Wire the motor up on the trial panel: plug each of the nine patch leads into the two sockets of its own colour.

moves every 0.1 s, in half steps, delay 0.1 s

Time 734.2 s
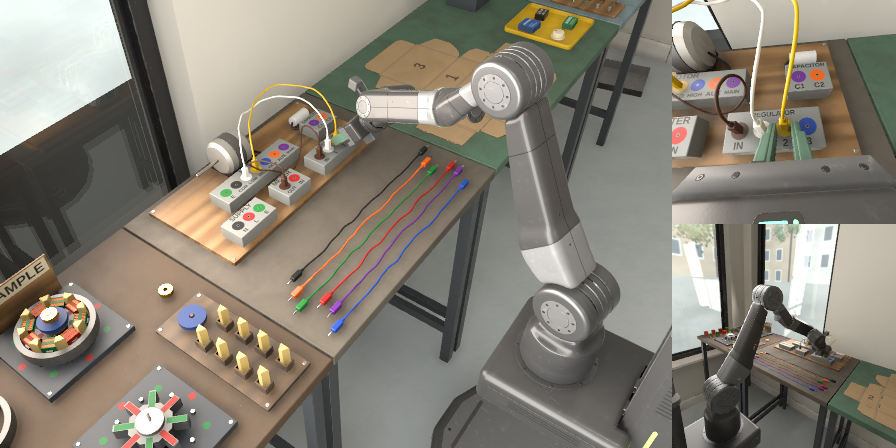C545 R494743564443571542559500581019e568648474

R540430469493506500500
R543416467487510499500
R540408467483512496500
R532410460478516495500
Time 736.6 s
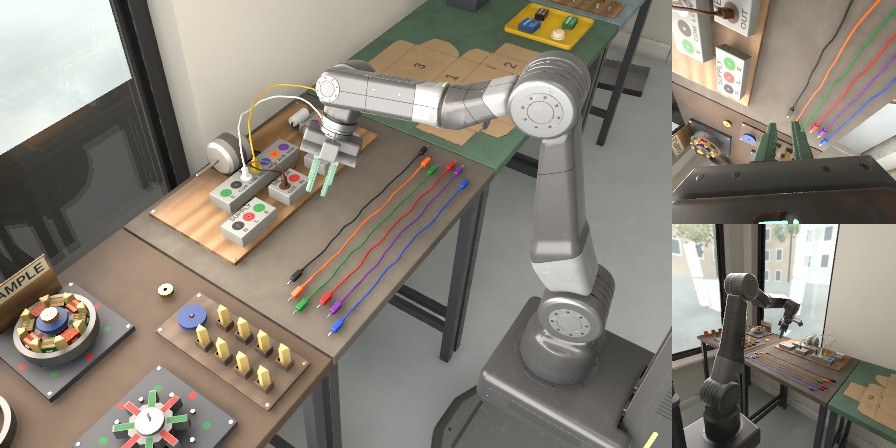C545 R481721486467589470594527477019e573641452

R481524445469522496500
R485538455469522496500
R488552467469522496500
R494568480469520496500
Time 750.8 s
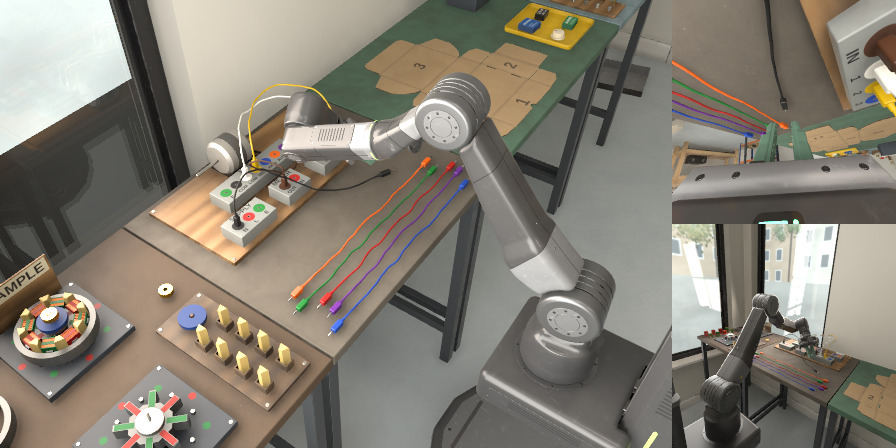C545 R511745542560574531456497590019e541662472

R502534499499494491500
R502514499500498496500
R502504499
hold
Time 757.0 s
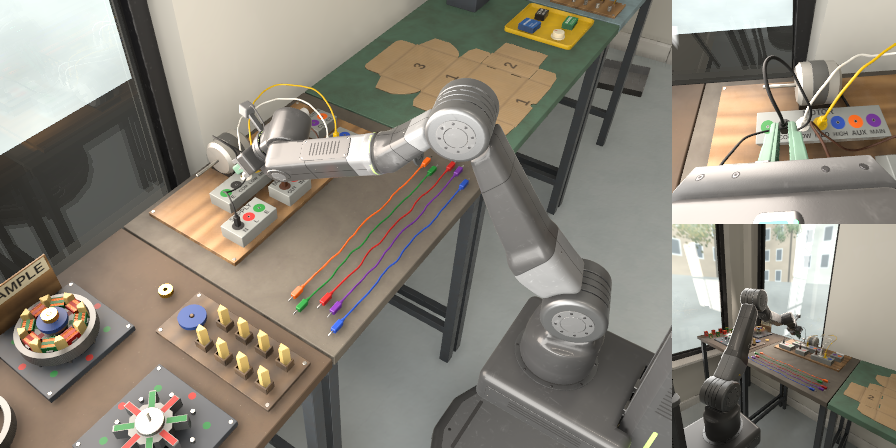C545 R437736526444571542559499581011e542657460

R483518514
R493504507
R499500503
hold
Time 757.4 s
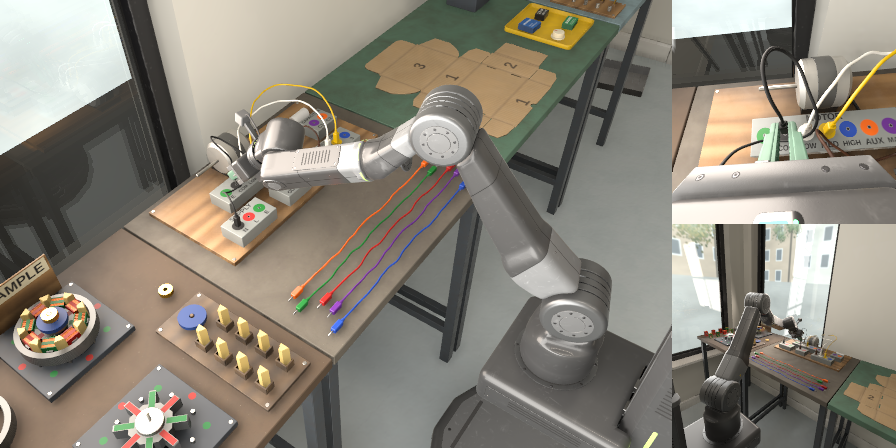C545 R434740528443571542560500580011e539660461

hold
hold
R503502498
R503512498
R502520499
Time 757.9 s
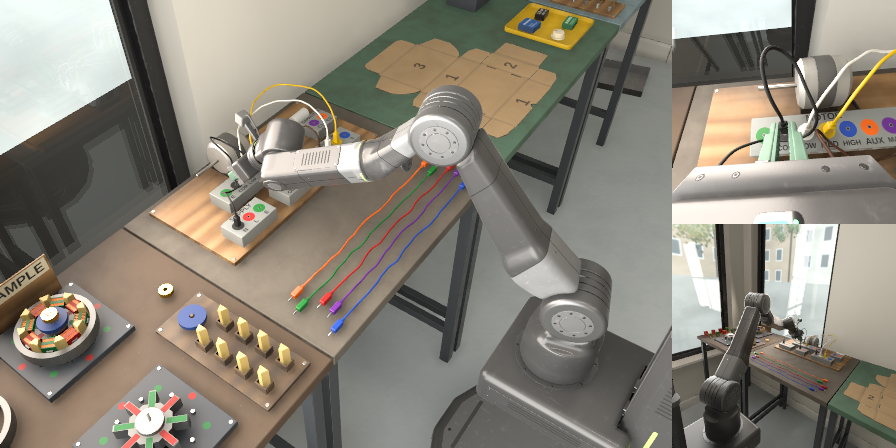C545 R434741528443571542560500580011e538660461

R502514499
hold
hold
R502514499
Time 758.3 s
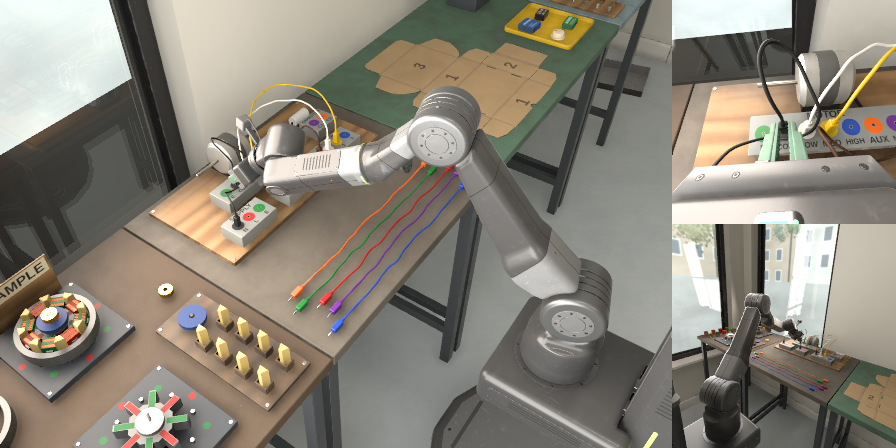C545 R434742528443570542559500580011e538661461

R502524499
R502530499
R502536499
hold
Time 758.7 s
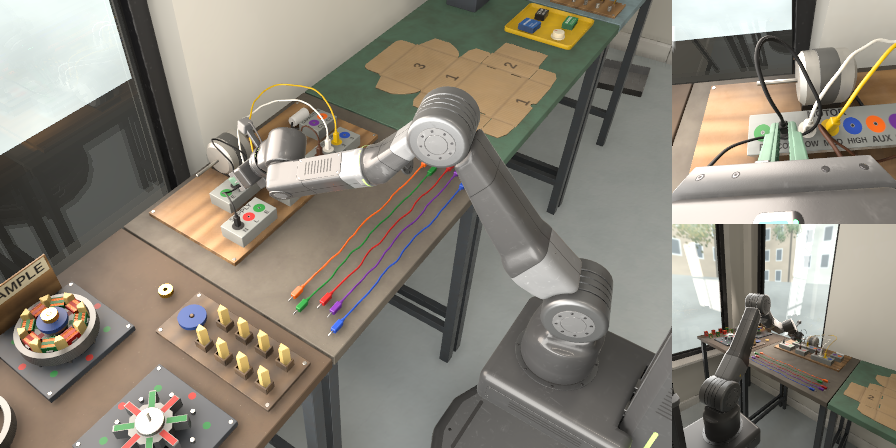C545 R434744528442569543560500580011e537661462

hold
R502516499
R502504499
R502500499
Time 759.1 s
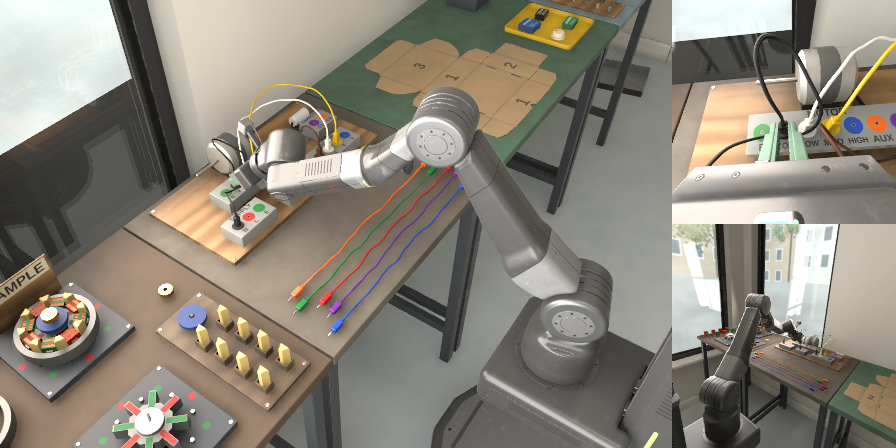C545 R434744528443570543560500580011e537661462

R502496499
hold
hold
R502500499
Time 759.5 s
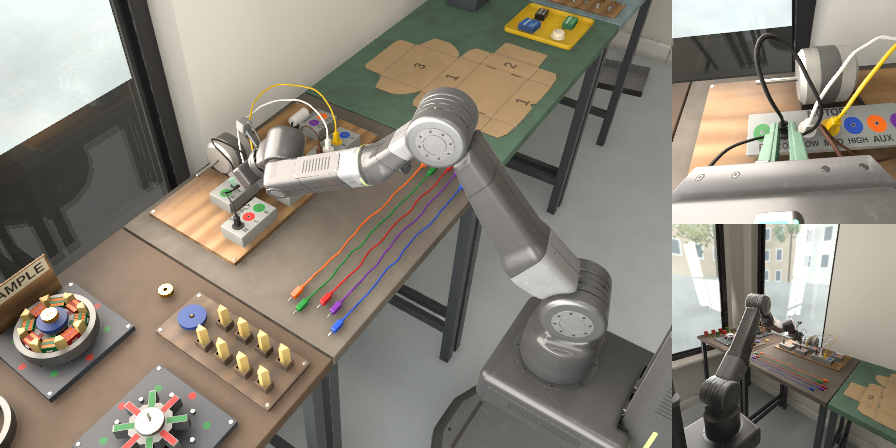C545 R434744528443571542560500580011e537661462

R502502499501498502510
R502504499500498500508
hold
hold
hold
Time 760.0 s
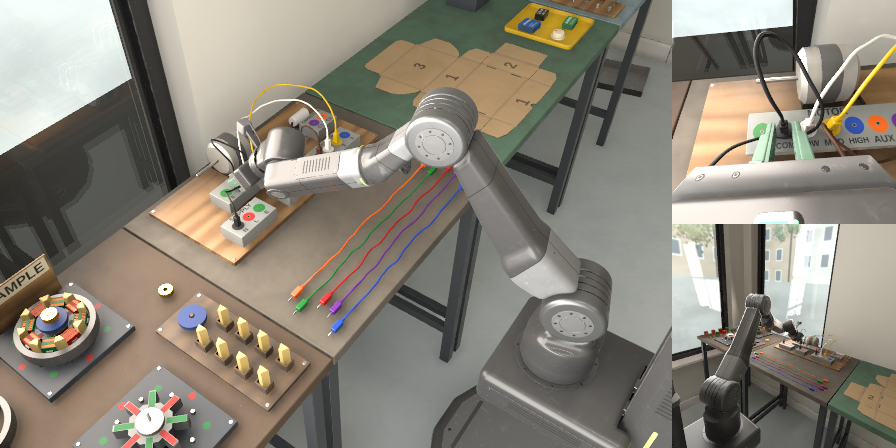C545 R434745528443571542559500581021e537661462

hold
hold
hold
hold
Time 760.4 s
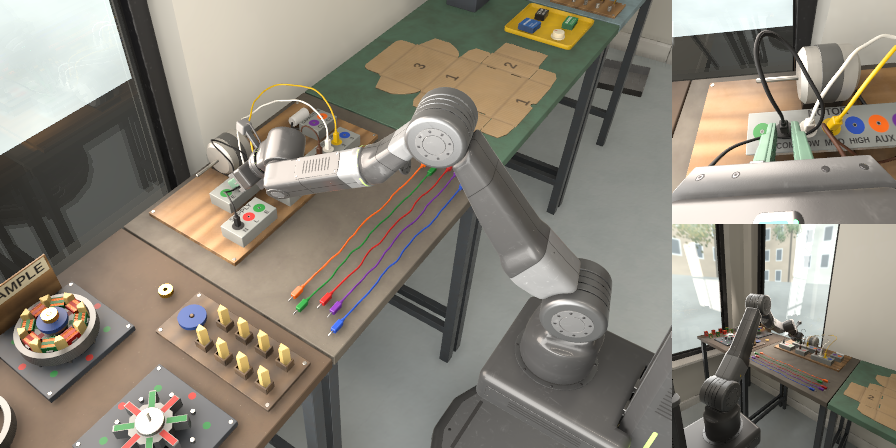C545 R434745528443571542559500581019e537661462

hold
R513484491
R527468483
R536444474497504502500
R541432471493506500500
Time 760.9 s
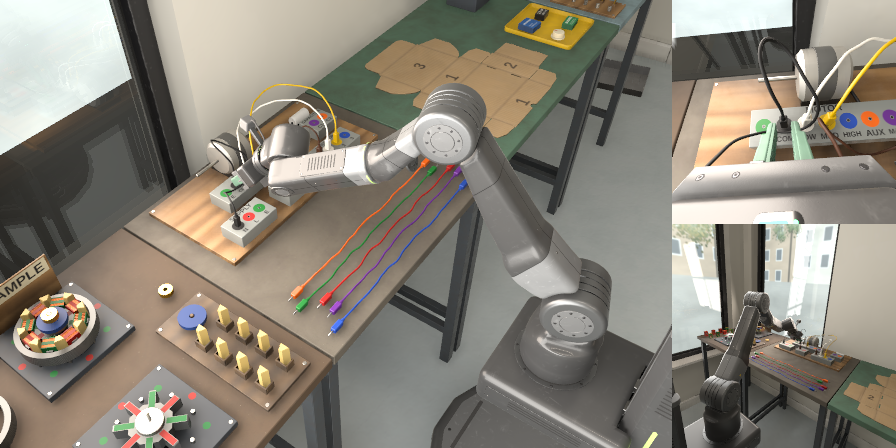C545 R438739525443571542560501580019e543657459

R544416469489508498500
R544408469483512496500
R544410465476516496500
R542424458471520495500
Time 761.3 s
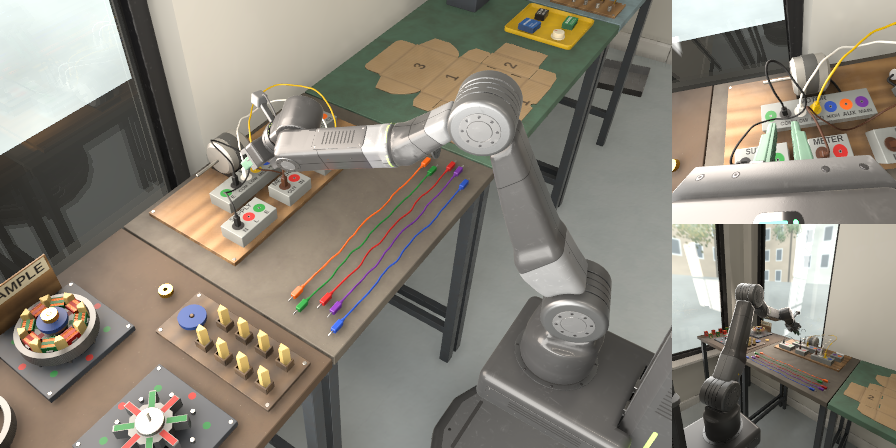C545 R447721518448577538567509574019e555648453

R537450454471522495500
R532474453471522495500
R528494455468522495500
R528502455468522495500
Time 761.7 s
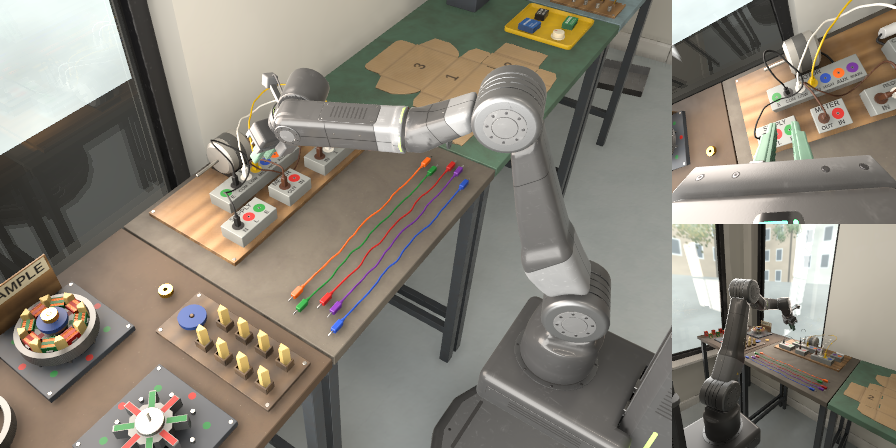C545 R454714508456586527578522559019e560645450

R527506454468522495500
R526506452469522496500
R526506455469522496500
R526508455470520493500
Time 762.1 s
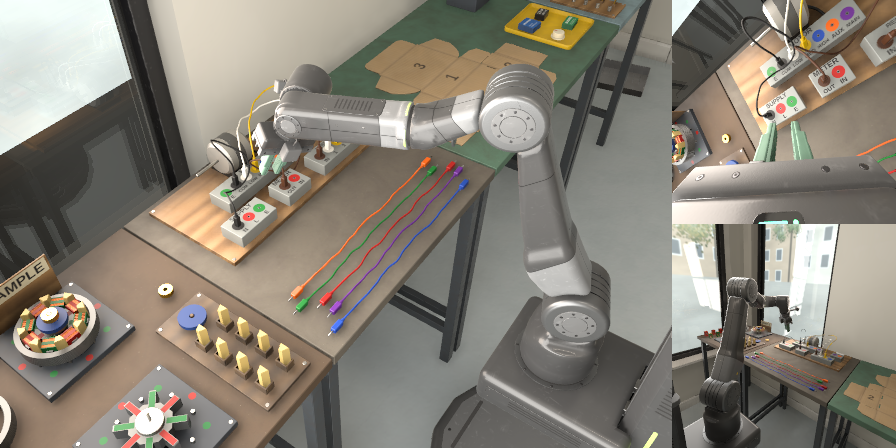C545 R459716498462592513587530539019e563644449

R526508455470520493500
R527508454469522496500
R527506454469522496500
R527504454469522496500
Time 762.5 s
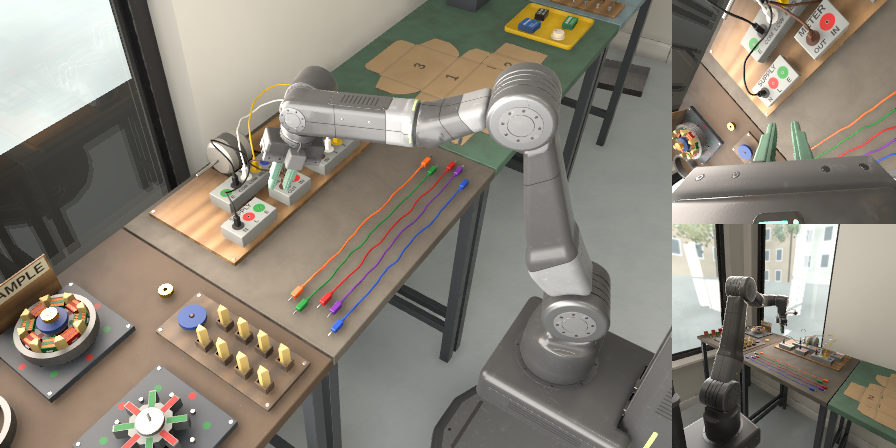C545 R465718489466594498593534517019e565643448

R527506454468522495500
R527506454468522495500
R526506455469522496500
R526506455469520496500
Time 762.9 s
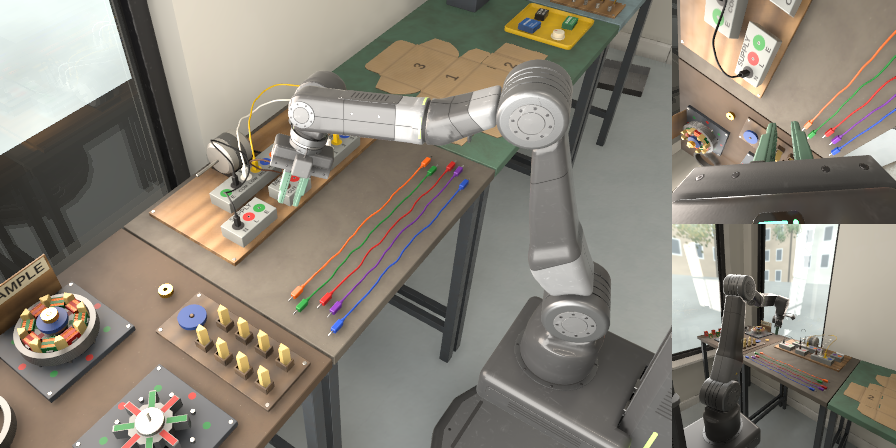C545 R470719479468593481595532494019e569641448

R527508457470520493500
R527510457470522493500
R523516459469522496500
R520526465469522496500
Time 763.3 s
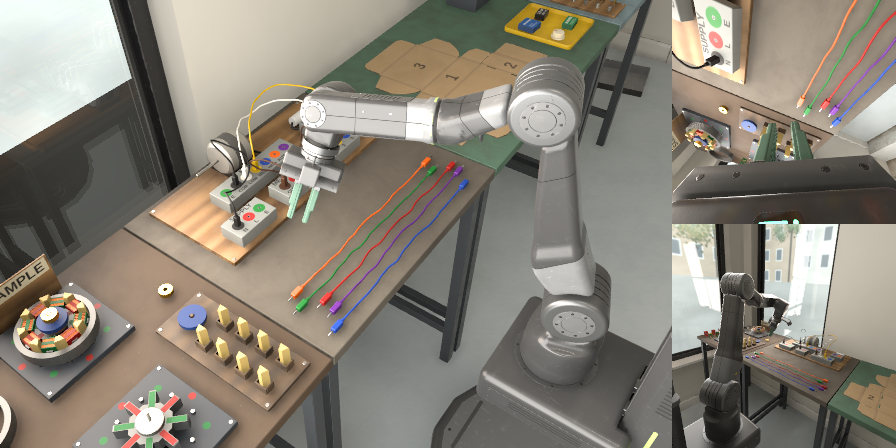C545 R475722469467588466593524472019e572640447

R518540472469522496500
R514552477469522496500
R508566487471520495500
R506576494471520495500
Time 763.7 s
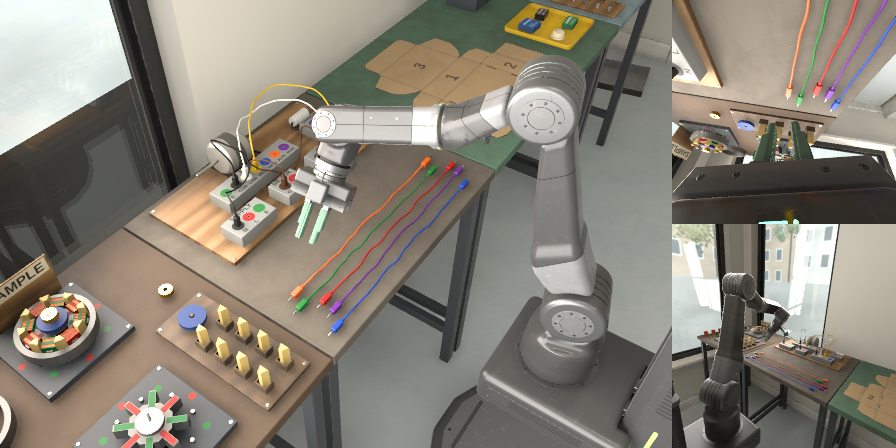C545 R477733464463580452587513453019e570641450

R503574498473518496500
R503566498477516498500
R502548499484512498500
R503532501490508499500
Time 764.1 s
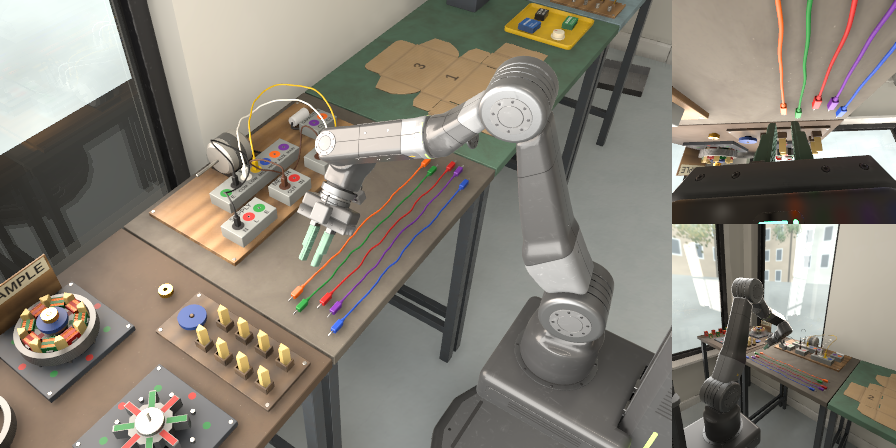C545 R478747464459572444581502442019e562645456

R503514501494504499500
hold
hold
hold
R490508485
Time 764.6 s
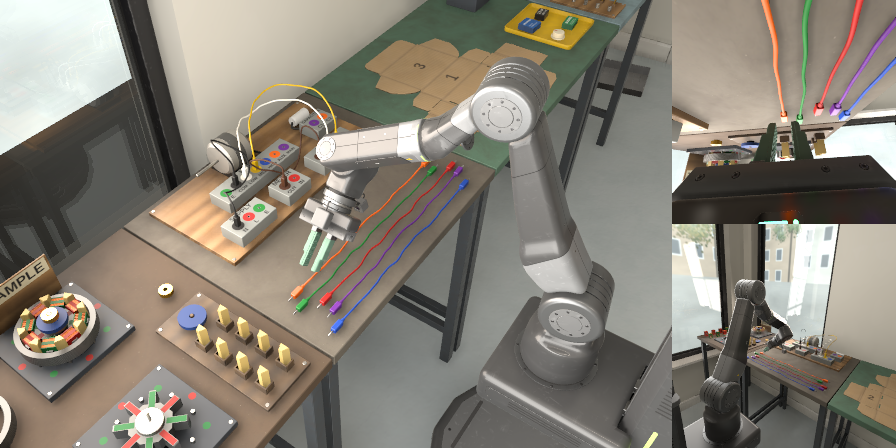C545 R478749464458571443580500440019e561646458

R480520470501498502500
R478526466
R482526471
R486524478
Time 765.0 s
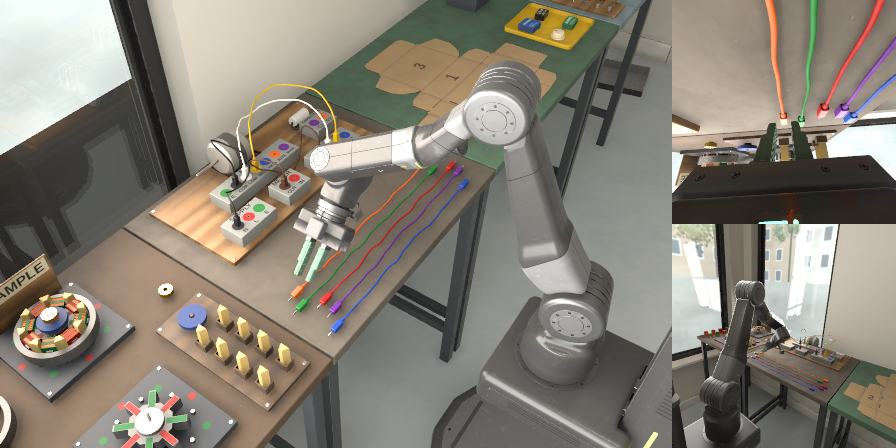C545 R474754459458571443581500441019e556648456

R490522485
R496512491
hold
hold
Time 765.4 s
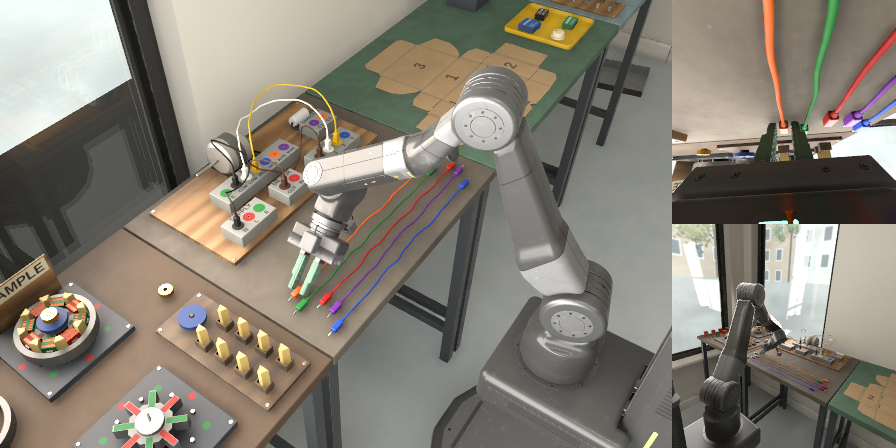C545 R472758456458571443581500441019e554649456

R503498501500500500481
hold
hold
hold
hold
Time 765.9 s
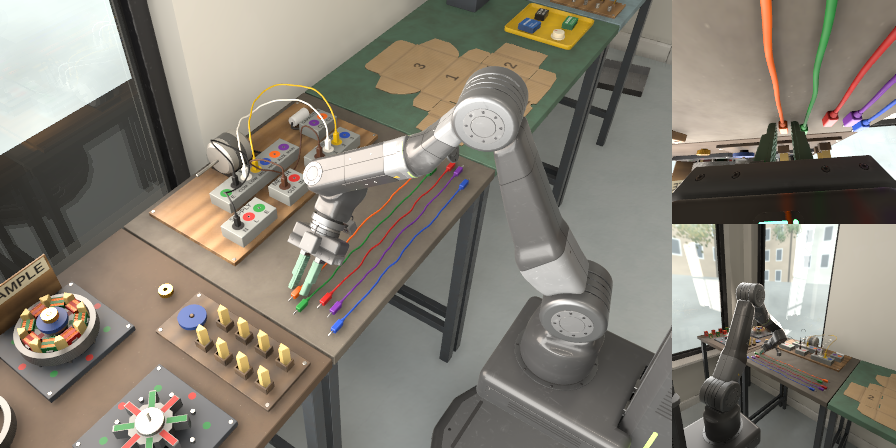C545 R472757456458571443581500441011e554649456

hold
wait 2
R500480507506496501500
R496460517510492501500
R496438527516490502500
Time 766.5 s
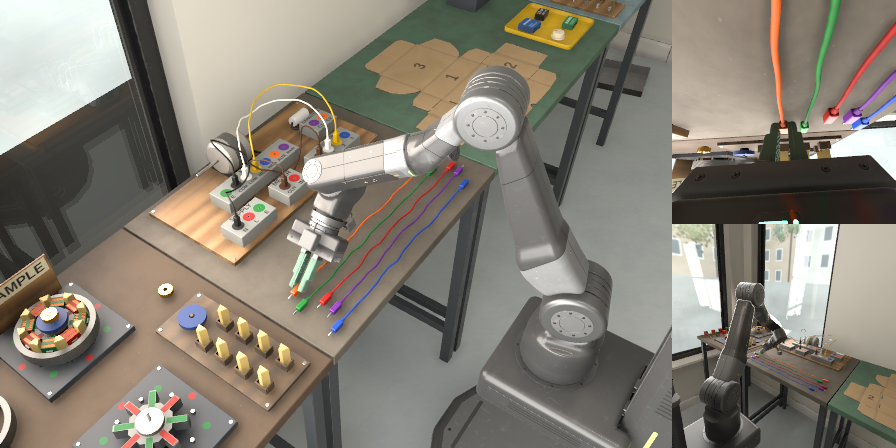C545 R471753458460573445582503443011e556648455

R495424532519486504500
R495410537522484505500
R493404540524482504500
R493406548527480504500
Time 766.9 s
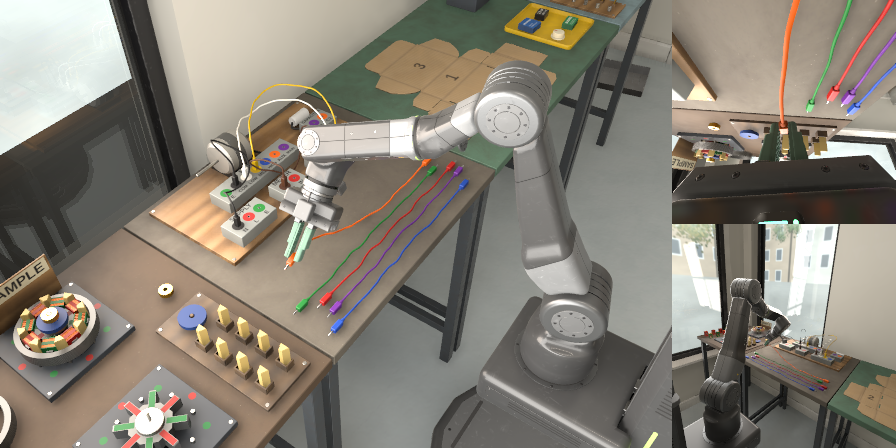C545 R470735466463580452588513454011e563644453

R493412552529480505500
R494428556531480504500
R493444559531478504500
R494464564529478505500
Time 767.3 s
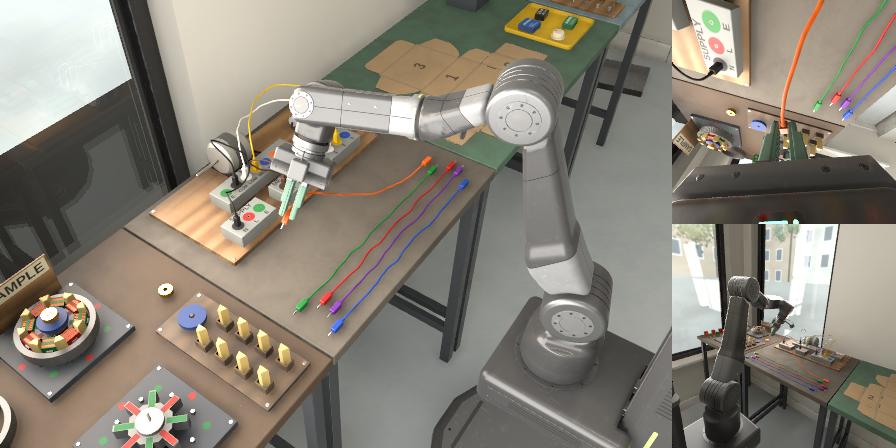C545 R468720478468588466593524473011e565643452

R494476568530478507500
R495482570530478507500
R497484569532480505500
R497486566531480504500
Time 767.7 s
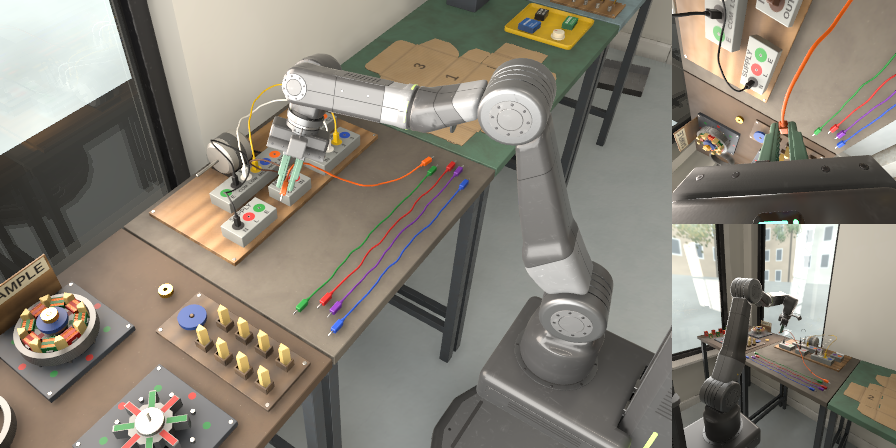C545 R466716493468593481595531495011e562645454

R497486566531478504500
R497488566532478505500
R497486566532478505500
R499486565530478507500
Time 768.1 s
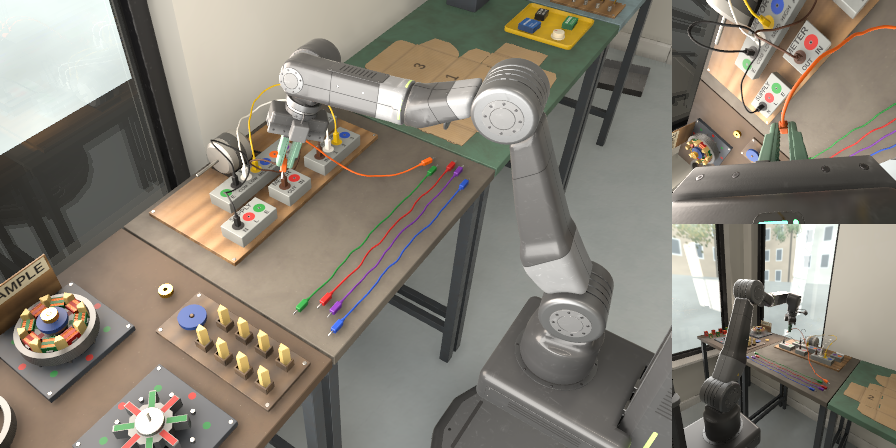C545 R466713507467594497593533518011e561646456

R497486566529478505500
R497486566532480505500
R499488565532480505500
R500488562531478504500
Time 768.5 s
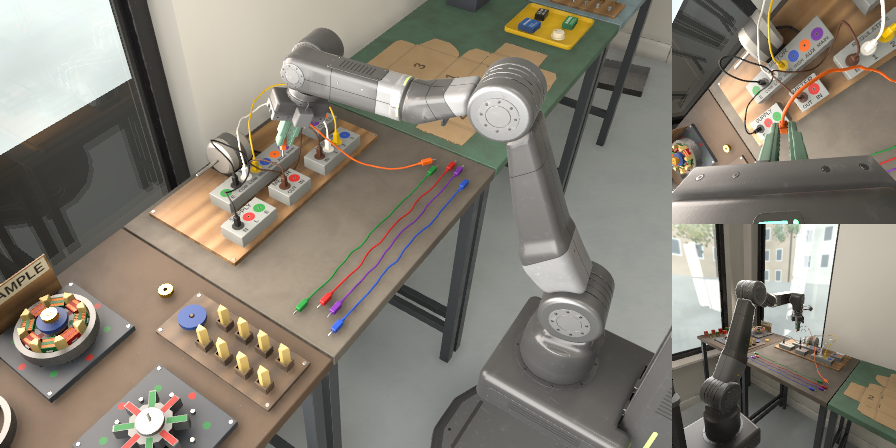C545 R465710521463592513587530540011e561646459

R499488565531478504500
R499488565530478507500
R500488562530478507500
R500488562532480505500
